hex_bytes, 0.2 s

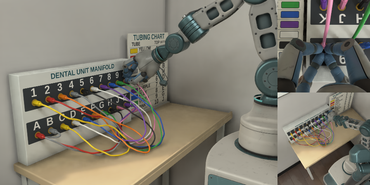R -43 188 1095, -68 54 50, -73 -59 -35, 7, tips 0 -16 155, 15 0 155, 0 10 153, -9 0 153. Camera 1212, 0 23 97, 100 1 0

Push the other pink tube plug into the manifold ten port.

8147EB7D9800800800CD78007698368D88008578008BF84E73F80084E
